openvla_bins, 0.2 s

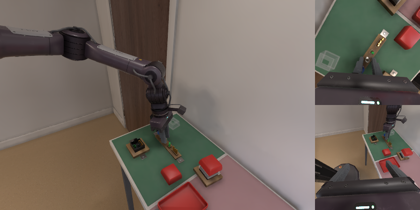R -57 204 247, -18 12 98, 95 -25 21, 110. L 33 139 669, 16 86 48, -45 49 -74, 24. Camera 529, 2 -83 -56

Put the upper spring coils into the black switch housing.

128 128 128 128 128 128 255 128 129 129 128 128 128 23
